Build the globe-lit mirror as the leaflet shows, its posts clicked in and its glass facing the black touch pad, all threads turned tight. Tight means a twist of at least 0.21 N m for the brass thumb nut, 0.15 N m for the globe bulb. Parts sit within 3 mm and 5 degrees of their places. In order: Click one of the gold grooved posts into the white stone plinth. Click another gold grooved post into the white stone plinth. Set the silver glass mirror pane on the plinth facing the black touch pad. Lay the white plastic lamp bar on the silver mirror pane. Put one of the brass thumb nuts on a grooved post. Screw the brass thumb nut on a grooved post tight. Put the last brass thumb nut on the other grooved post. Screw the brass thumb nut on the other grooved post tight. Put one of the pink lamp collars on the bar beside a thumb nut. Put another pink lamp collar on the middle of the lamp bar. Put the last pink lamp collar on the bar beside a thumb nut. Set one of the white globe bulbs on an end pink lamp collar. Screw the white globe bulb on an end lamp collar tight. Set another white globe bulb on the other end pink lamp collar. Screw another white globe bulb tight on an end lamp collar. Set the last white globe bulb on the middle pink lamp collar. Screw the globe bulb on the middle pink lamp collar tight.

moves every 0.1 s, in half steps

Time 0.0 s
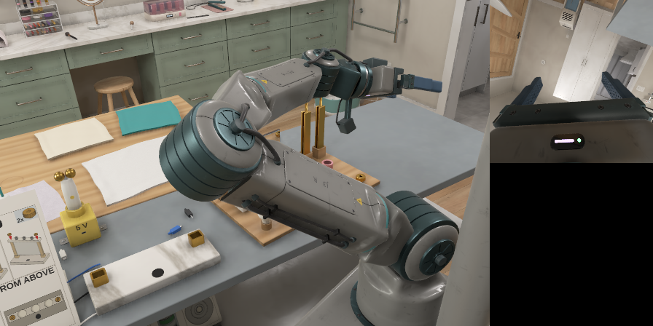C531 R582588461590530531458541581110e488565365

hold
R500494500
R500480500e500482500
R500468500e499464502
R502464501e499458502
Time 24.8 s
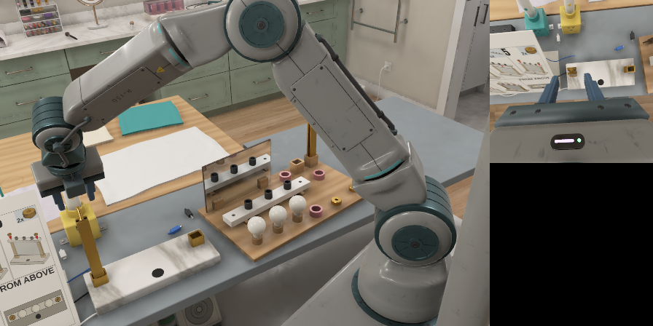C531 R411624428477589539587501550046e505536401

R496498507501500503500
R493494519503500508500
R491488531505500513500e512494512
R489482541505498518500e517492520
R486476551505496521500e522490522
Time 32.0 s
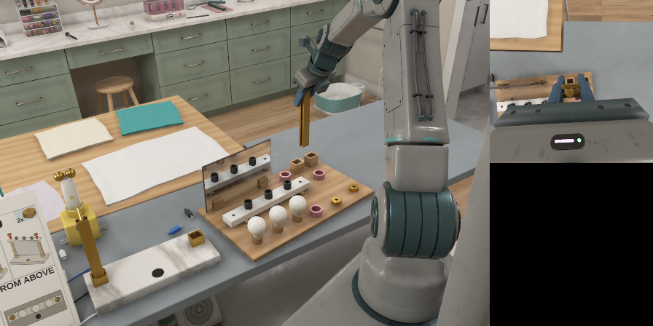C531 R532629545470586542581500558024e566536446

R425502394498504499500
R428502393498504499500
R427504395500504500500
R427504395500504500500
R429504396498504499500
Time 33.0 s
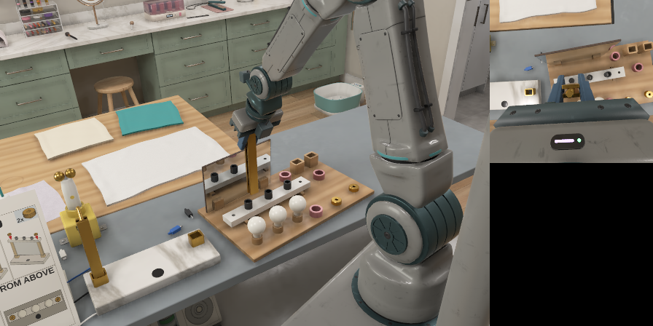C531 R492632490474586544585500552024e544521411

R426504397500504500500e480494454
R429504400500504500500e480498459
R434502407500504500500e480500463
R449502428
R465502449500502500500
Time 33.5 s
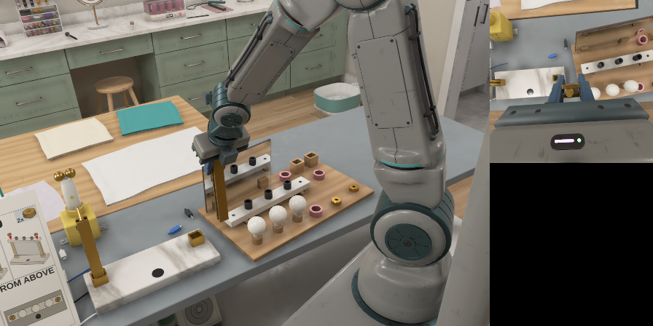C531 R474633465475586545587499550024e539521400

R484502474
R495500491
hold
hold
R474508507
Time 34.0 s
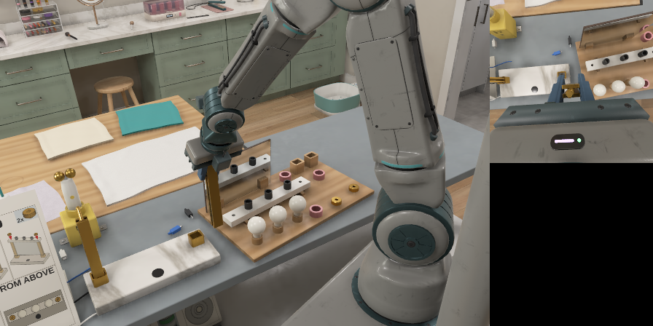C531 R472633462475586544587499549024e538521399

R451516514501500503500
R438524516
R442524514
R462526510501498503500
R482530505
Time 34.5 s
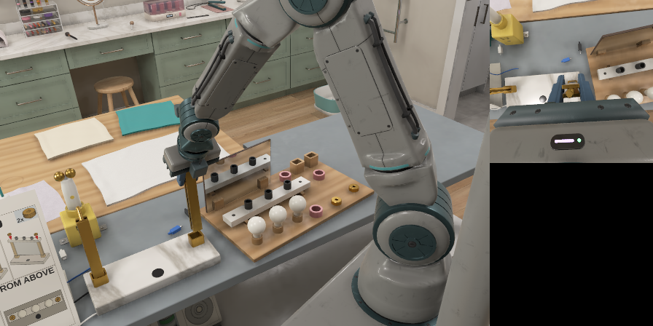C531 R459639466474586545587501550024e524526403

R497520501
hold
hold
hold
hold
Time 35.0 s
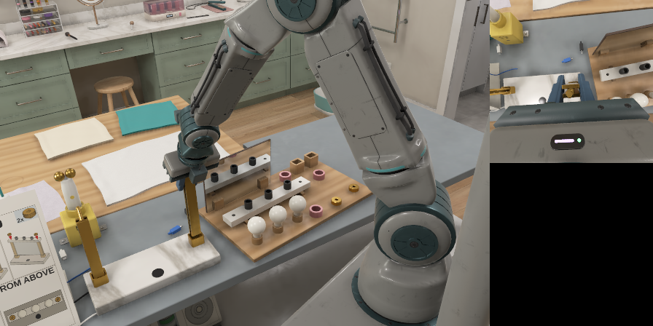C531 R458642466473585545587501550024e521527403

R500502500
R500506500
R500510500
R500510500
R501510498
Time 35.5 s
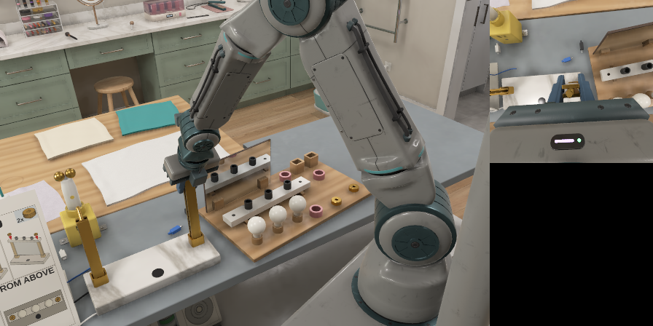C531 R458644466473585545587501550024e519528403

R501510498
R500510500
R500510500
R502510501
R500510500
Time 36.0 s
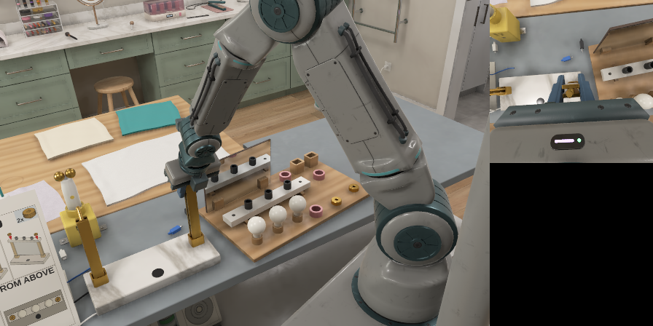C531 R458647466473585545587501550024e516529402

R500510500
R500510500
R501510498500502500500
R503510499
R502514501
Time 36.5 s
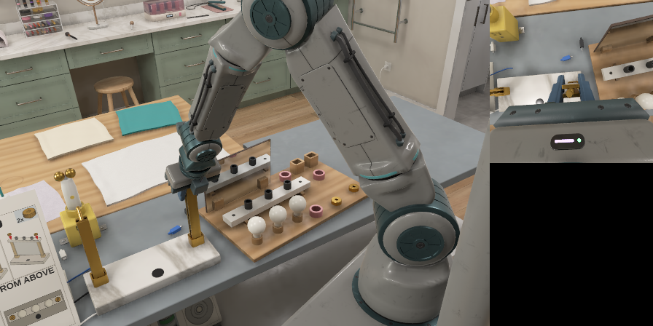C531 R458649466473585545587501549024e513531400

R500518500
R500518500
R501498498
hold
hold
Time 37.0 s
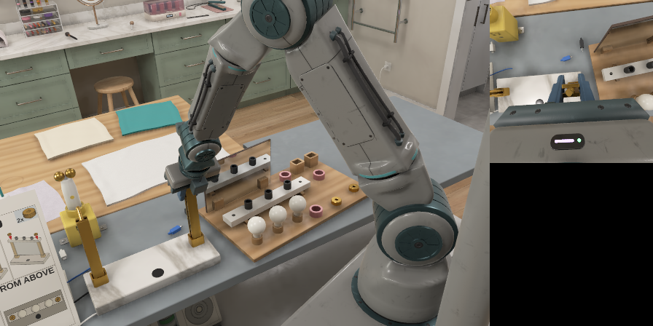C531 R458649466474585545587501549024e513531401

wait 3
R504496497
R504494497
hold
hold
R501498498
hold
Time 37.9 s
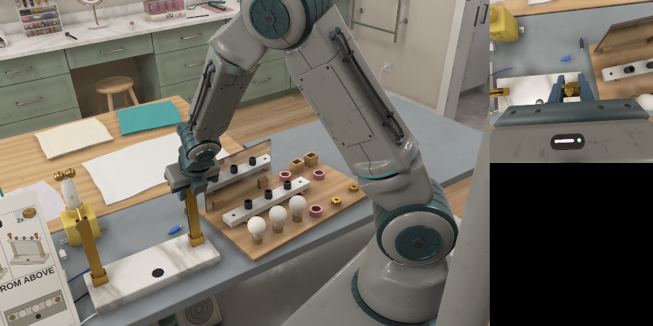C531 R458649466474585545587501549024e513531401

hold
hold
R500498500
hold
hold
hold
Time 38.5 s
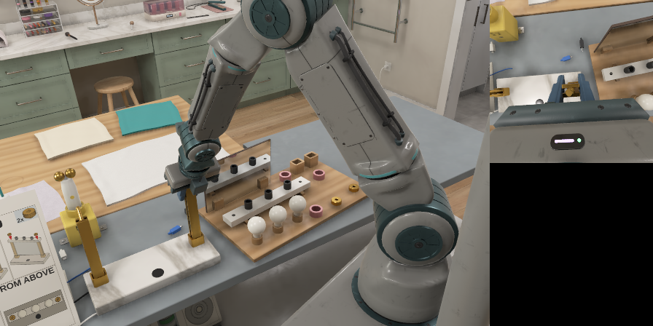C531 R458649466474585545587501549024e513531401

R500500500500500500522
hold
hold
hold
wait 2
R509474487
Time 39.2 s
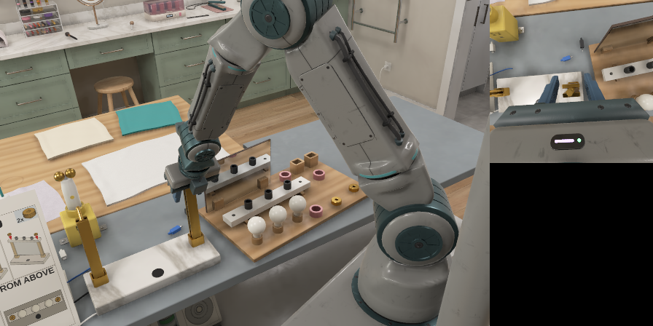C531 R458649466474585545587501549046e513531401

R518446473
R525428463
R529432468498498499500
R544466502496496500500
R566502539490494502503
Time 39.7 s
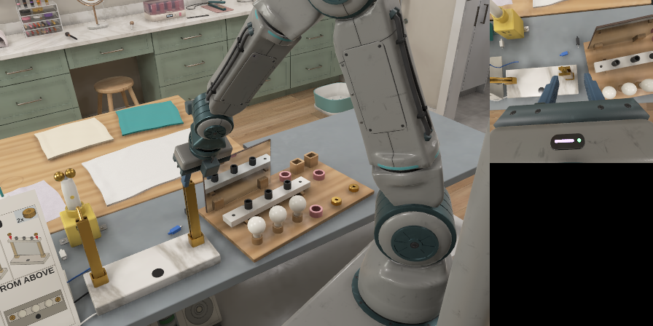C531 R467635461472586543586502551046e532522399

R577520569
R584518584496498498500
R586512587499498493500
R589508591502500492500
R590504593504500493500
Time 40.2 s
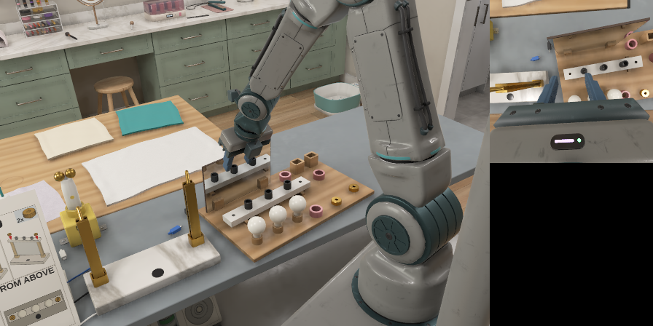C531 R490639484475588541585500552049e541522413

R588502593504500493500
R590502593504502491500
R590504593504502491500
R589506591504502493500
R589510591503500495500
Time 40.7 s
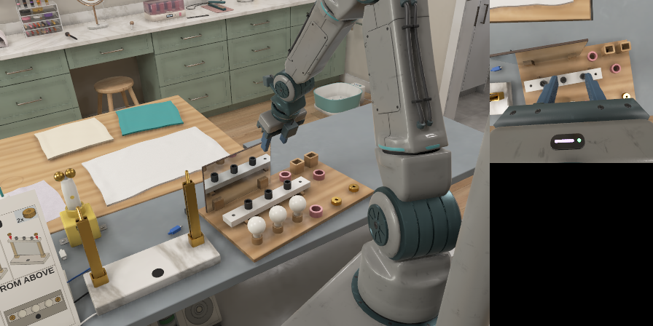C531 R514640509482588544585492552049e552525426

R587516590502498496500
R585522589
R582530587502498501500
R578540585500494504500e589554573
R576550582498492508500e606570575
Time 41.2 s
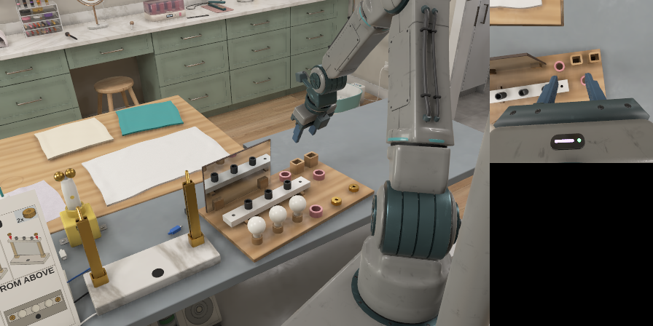C531 R537648532480588543583493555049e570536445

R573558578495492511500e610584570
R561562570495492511500e598592564
R546564565497492510500e577592556
R522558546e543572544
R500546527e509546531
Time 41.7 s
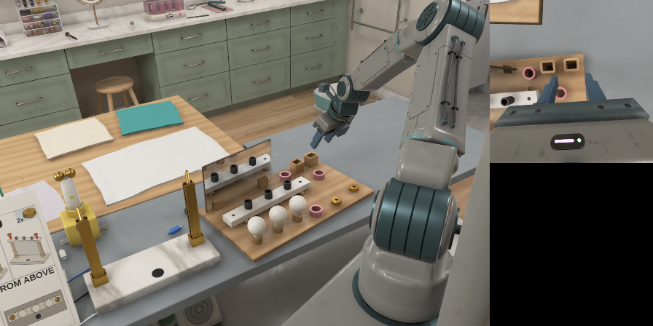C531 R549664549471587539580501560049e593558460

R492524512500500500500e494520517
hold
R500500500
R498500499
R497502501500500500497
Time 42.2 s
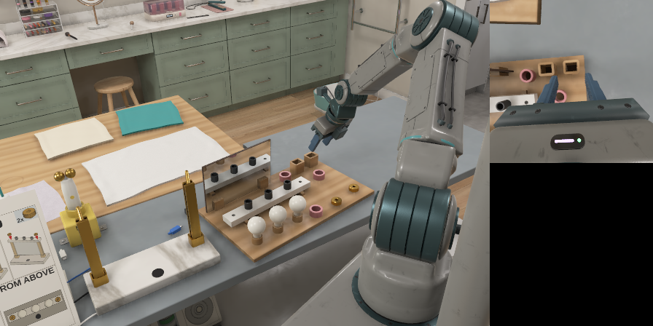C531 R548666549471587539580501560049e592561463

R492516507
R488532514
R484542519502500501500
R484542519
R486540515
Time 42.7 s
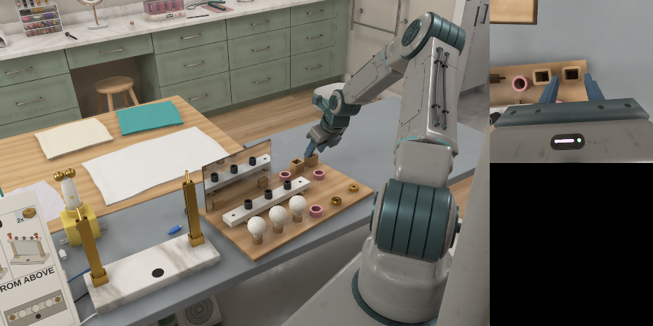C531 R545676554470587539580501560046e589568468

R488536516
R490532515
R489528513
R492518507
hold
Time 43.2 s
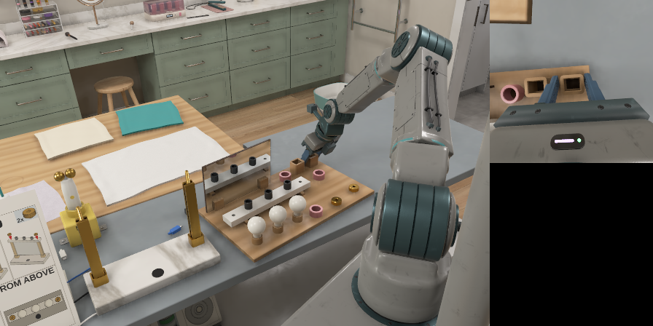C531 R543683557470587539580501560046e586574472

hold
hold
hold
R500500500501500498460
R500500500501500498460
R498500499500500500463
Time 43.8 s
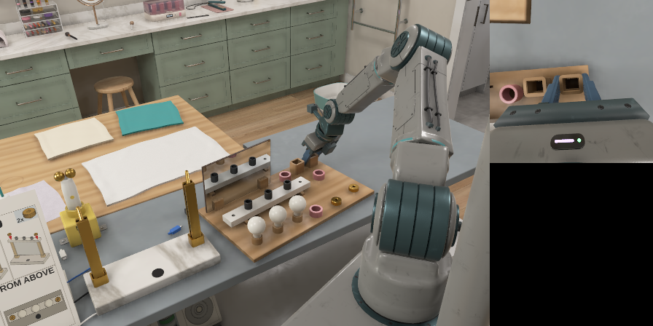C531 R543683557471587540580500560037e586574472

hold
R503500504
R508500515
R516500526500502500500
R521500535
R524500532500504500500
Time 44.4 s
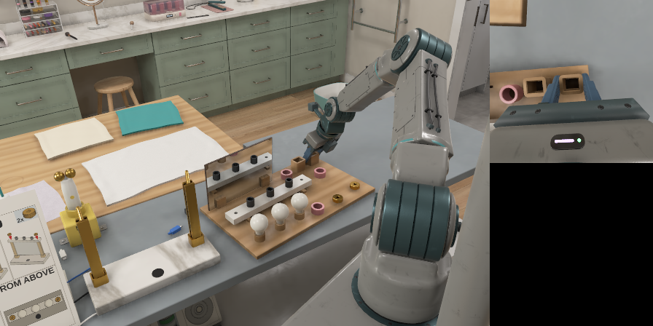C531 R545683560471587539580500560038e587577473

R522500531
R524500532
R524500532
R522500531502506501500
R519500529
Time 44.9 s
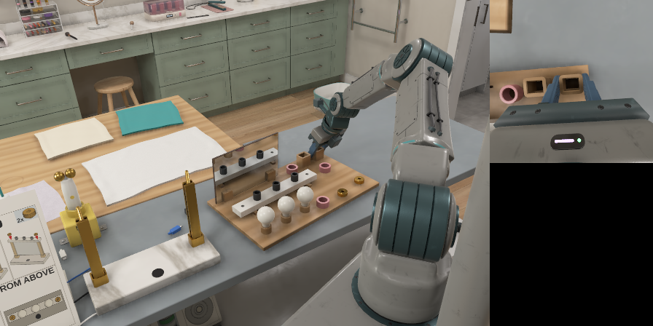C531 R550683567471587539581500559038e589583475

R515500528
R512500517
hold
hold
R500500500500500500500
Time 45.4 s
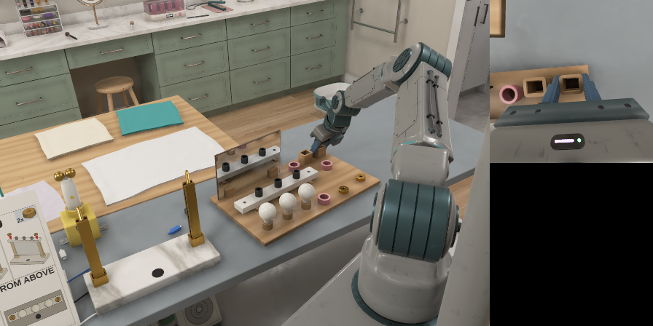C531 R551683570472587540581500558038e589585475

hold
hold
hold
R502500501500500500510
R502500501500500500508
hold
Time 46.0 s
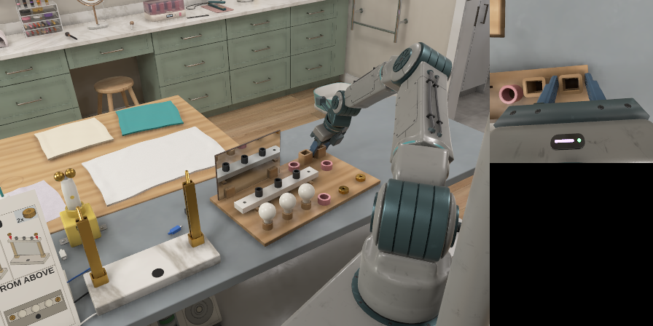C531 R552683570472587540581500558045e589585475

hold
hold
hold
R509476491500502500500
R518452482
R523436476
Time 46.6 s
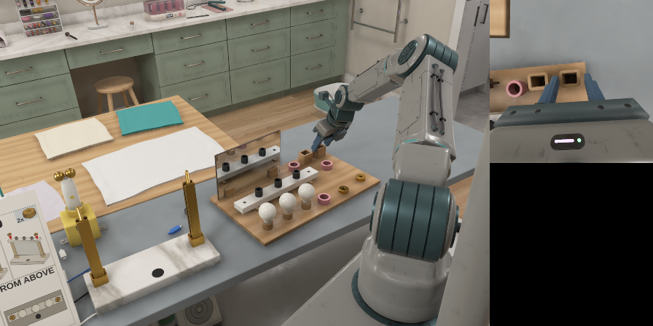C531 R554676568472587540582500558046e591580473

R519432471501498498500
R503422470504492491500
R486408471507484481496
R467400472511476472500
R452398474514470467500
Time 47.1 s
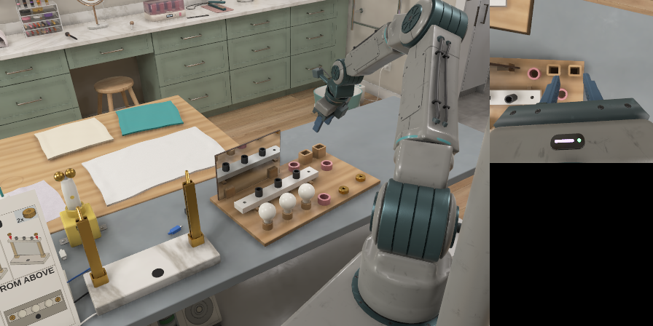C531 R551653560480588543572483568042e587559463

R438404472514462462500
R427416466515450461500
R417440461513438460500
R411464458510430462497
R406484456502424463500e485496499
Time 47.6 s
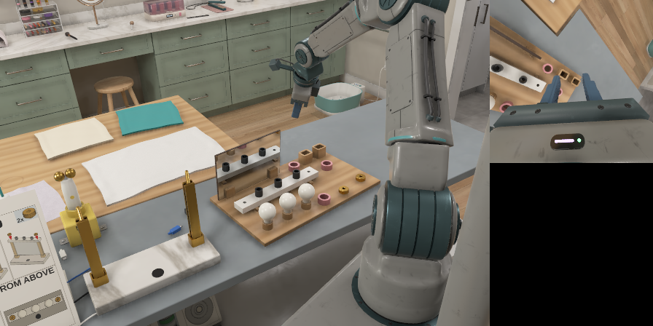C531 R529636550488588545517457589039e572544454

R407492454493422465500e493512514
R412488452477426469500
R414482449464432469500
R422484450455442469500
R432492453452452472500
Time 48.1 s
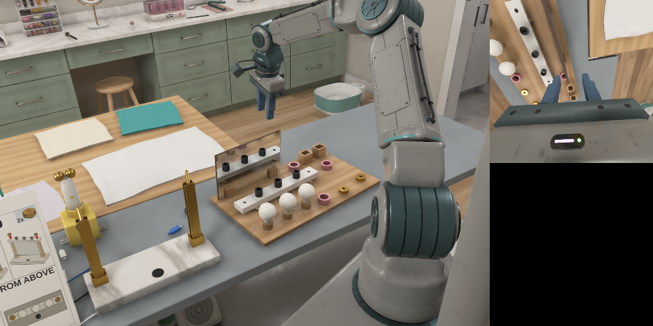C531 R507632537495599512450487586039e565552462

R459514471466470483500
R486532488486488493500
R501526498
hold
hold
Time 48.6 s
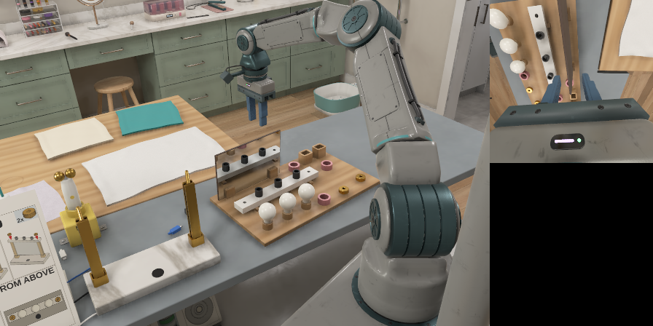C531 R503637534500600501442499581039e558560468

hold
hold
hold
R491520487
R481542475499500502500
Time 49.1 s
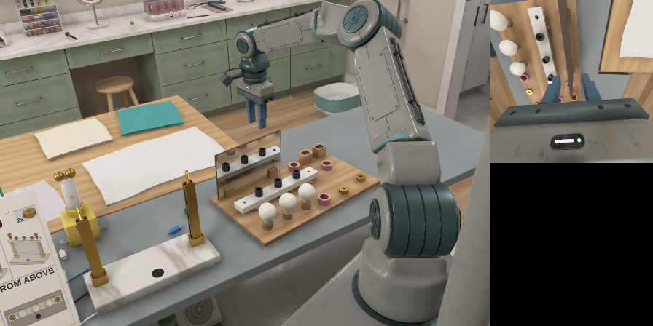C531 R502640533500600501442499582039e558560468

R473556469
R475562470
R482564478e496522513
R490560488
R497552496
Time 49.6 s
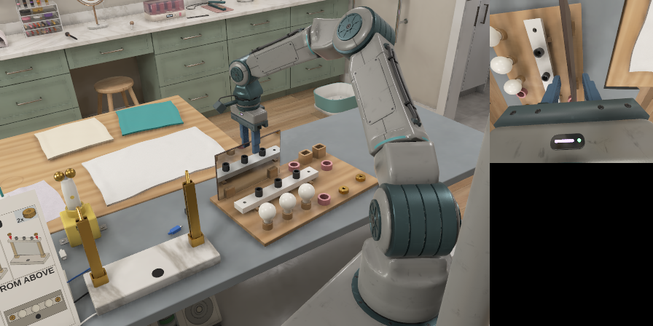C531 R497656527499600500442499582039e556564471

R499544497
R499526497500498500500
hold
hold
hold
hold
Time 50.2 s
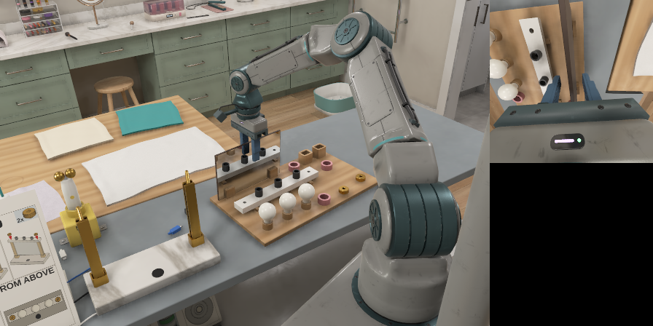C531 R497661527499600501442499581039e556566472

R502500501500500500461
hold
R500500500
hold
R502496496
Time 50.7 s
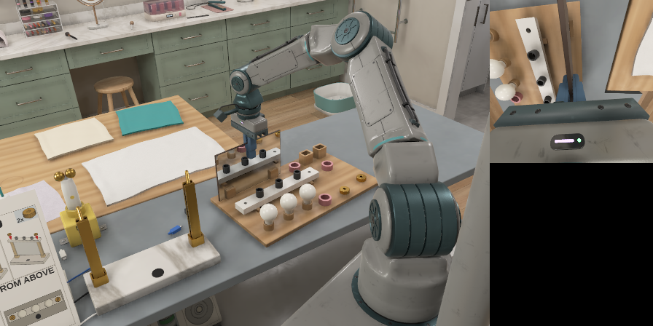C531 R497660527499600501441498581005e556566472

R501474498
R501448498498502499500
R501426498
R498420495
R483420476
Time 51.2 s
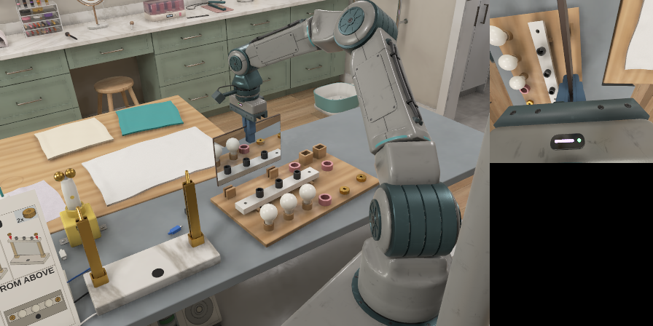C531 R496645526499600500442499582004e556560468

R462424455500502500500
R444432432e484456465
R435438419500504500500e478458463
R432442413500504500500e473458460
R432442413500504500500e468460460
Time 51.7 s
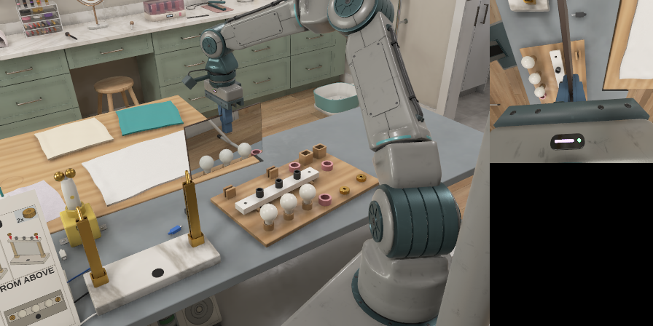C531 R480628507499600501444499583004e551549459

R432440413500504500500e468464460
R433440414500504500500
R432442413500504500500
R432442413500504500500
R431442415
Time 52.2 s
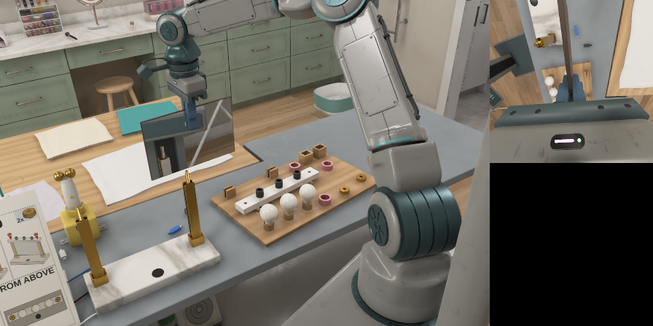C531 R461613483500600501448499585004e542540448

R432440415500504500500
R431442415
R431442415500502500500e458496473
R434450416500502500500e458502477
R442462427499504502500
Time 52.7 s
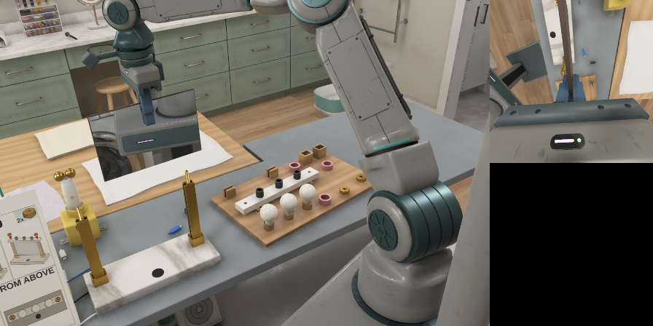C531 R443599461500600500450500587004e530538440

R461494452
R482520478
R497520496
R503506499
R501498498
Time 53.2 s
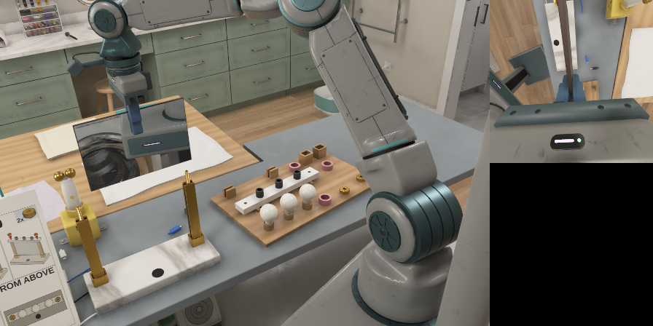C531 R439601456499600500451500587004e526539438

hold
R498498499
R493498483
R487500467
R485506459
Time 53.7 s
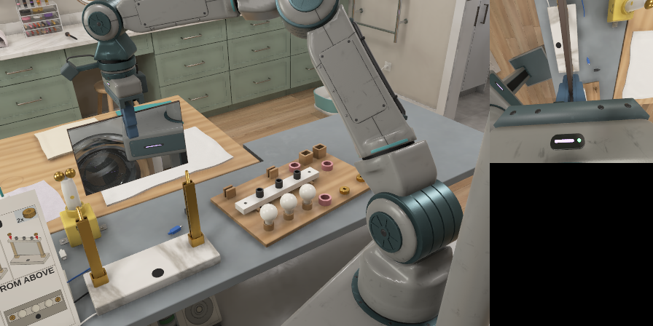C531 R437602451499600500451500587004e525539437

R486514464
R492524480
R498534495
R500536500
R502532501
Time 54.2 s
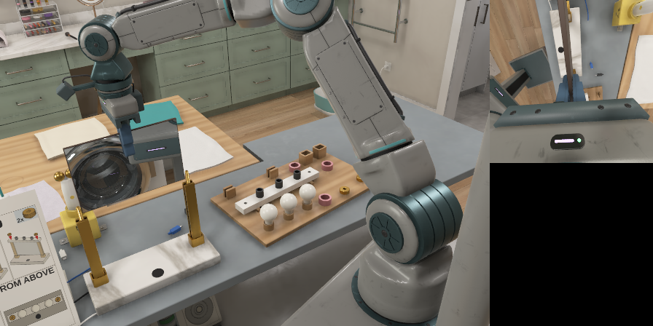C531 R436609448499600500451500587004e523540437

R503516499
R503504499
hold
R500498500
hold
R500502500
R500506500500498500500
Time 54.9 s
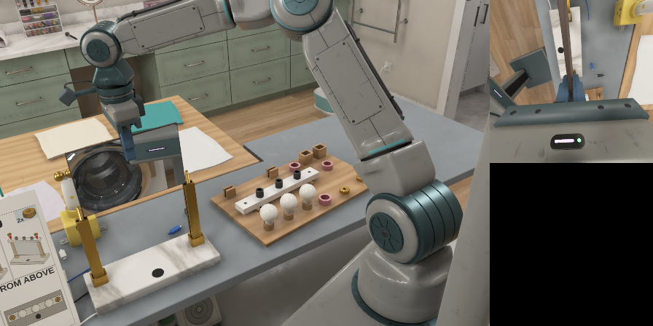C531 R436612448499600500451500587004e522540437

R500510500
R502510501
R502506501
hold
hold
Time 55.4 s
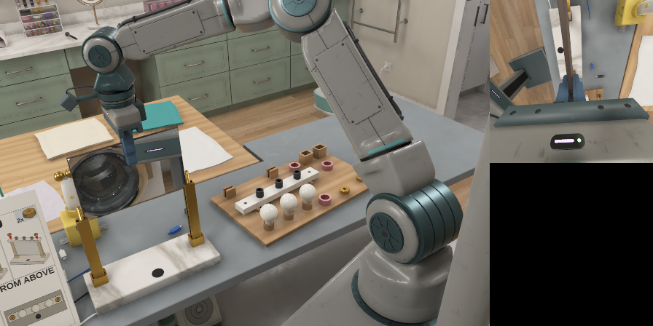C531 R436614448499600500450500587004e522541438

R501502498
R501518498
R500538500
R500552500e494516517
R500556500
